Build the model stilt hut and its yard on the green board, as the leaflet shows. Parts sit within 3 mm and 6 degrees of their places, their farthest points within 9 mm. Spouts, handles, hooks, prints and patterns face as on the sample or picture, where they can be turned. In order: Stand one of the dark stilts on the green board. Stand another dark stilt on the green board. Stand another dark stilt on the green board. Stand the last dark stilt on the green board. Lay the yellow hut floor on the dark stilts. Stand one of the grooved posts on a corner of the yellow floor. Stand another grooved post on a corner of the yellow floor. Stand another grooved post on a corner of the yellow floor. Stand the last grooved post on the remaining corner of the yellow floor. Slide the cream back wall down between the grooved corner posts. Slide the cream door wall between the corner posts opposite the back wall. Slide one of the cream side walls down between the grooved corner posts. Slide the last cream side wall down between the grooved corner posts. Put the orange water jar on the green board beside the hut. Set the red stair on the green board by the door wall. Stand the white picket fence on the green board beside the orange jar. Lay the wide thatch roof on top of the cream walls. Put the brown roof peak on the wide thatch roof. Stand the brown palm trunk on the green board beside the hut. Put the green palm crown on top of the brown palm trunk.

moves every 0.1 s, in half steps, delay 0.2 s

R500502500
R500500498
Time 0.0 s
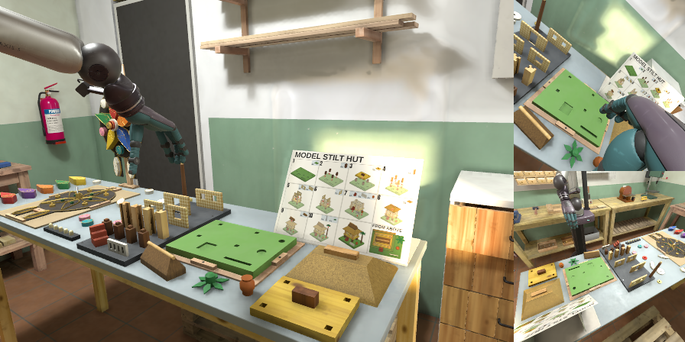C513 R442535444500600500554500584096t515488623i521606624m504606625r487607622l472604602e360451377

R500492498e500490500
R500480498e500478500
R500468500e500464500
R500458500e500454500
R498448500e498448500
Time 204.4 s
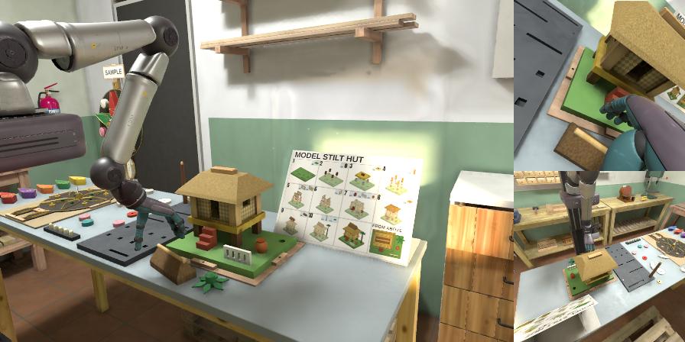C513 R431592471500600500572500569096t515488623i521606624m504606626r488605622l472604603e442464480

R508512501500502500500t500517502i500484502m500488500r500488500l500490505
R516522504498504500500t500515501i500485501r500488500l500490505
R516536504t500510500i500490500m500489500r500488500l501490504
R510544501t500501500i500503500m500499500r500495500l501497501
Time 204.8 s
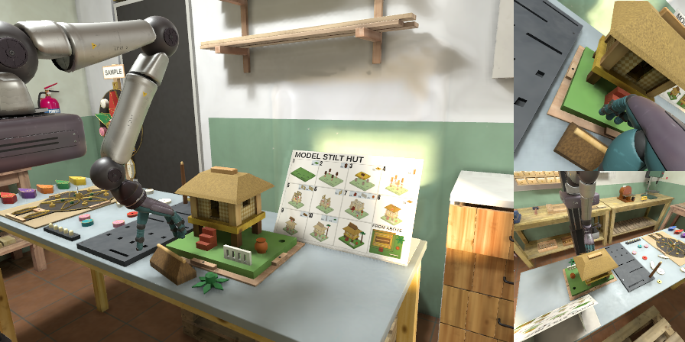C513 R431593471500600500572500569089t515496625i521599626m504601626r488600622l472600605e442465480

R500550498500502500500t500514500i500495500m500494500r500495500l500497501
R499552496t500502500i500498500
R497550495i500499499
R497546495i500500499
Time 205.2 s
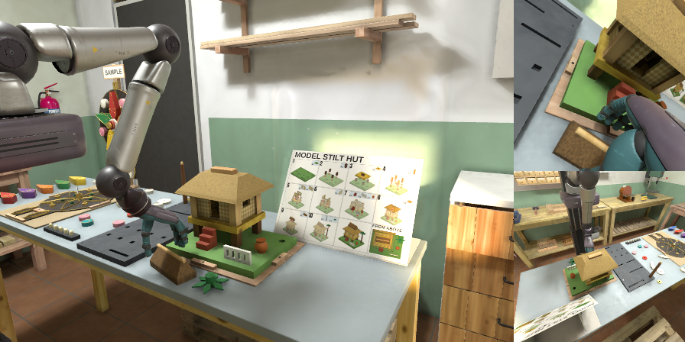C513 R433599472500600499573501568070t515507625i521591626m504592626r488590622l473591608e442470481

R493532493
R488518488
R484506484
R482504483
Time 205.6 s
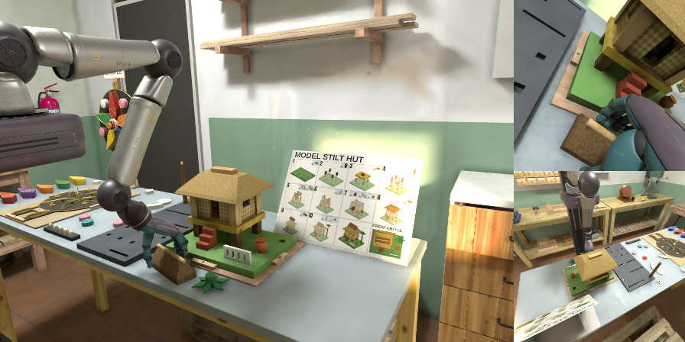C513 R433607471500600499574501568066t515507625i521588625m504588626r488588622l472590609e442478481

R489508490m500499500
R498514498
R504514503m500499499
hold
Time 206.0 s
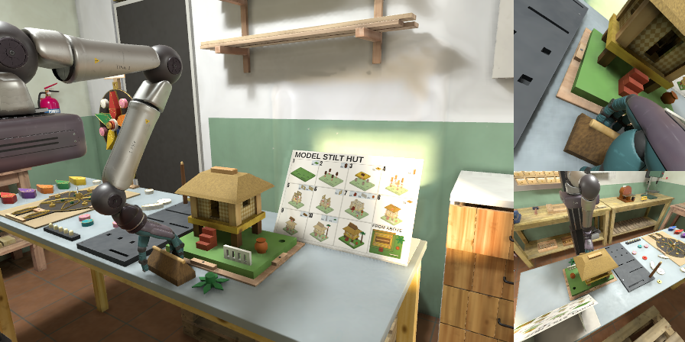C513 R430608469500600499574501568066t515507625i521588625m504588626r488588622l472590609e442482481

R502504500
hold
Rm500500501
hold
R500492500
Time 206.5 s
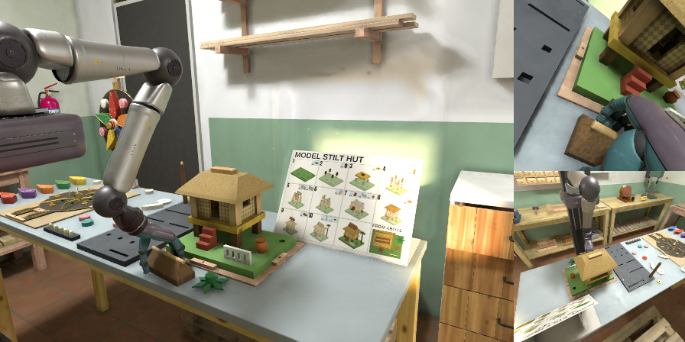C513 R431609469500600499574501568066t515507625i521588625m504587625r488588622l472590609e442482481

R500474500
R500456498
R500442498
R500436498
R500434500
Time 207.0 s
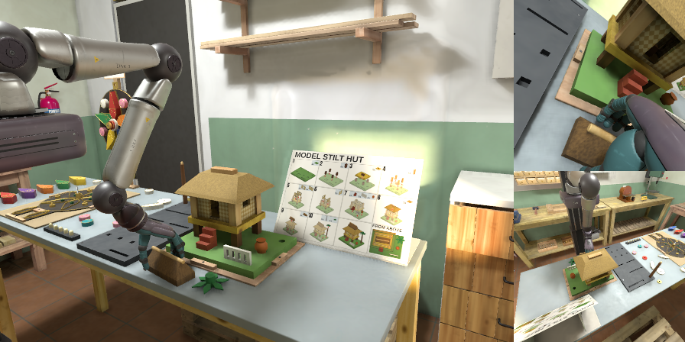C513 R431604470500600499574501568066t515507625i521588625m504587626r488588622l472590609e442476481

R498436498
R498440498
R498452498
R500472498
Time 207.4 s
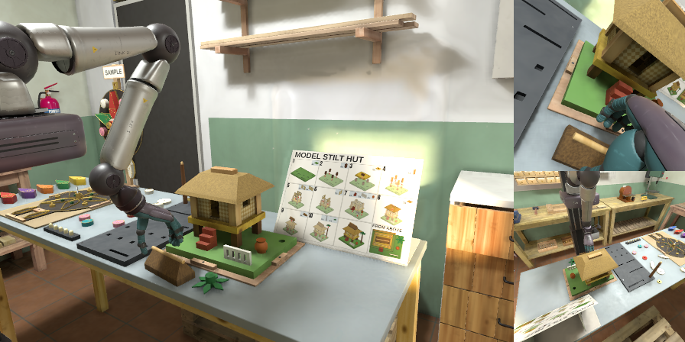C513 R431593470500600499574501568066t515507625i521588625m504587626r488588622l472590609e442464480

hold
hold
hold
hold
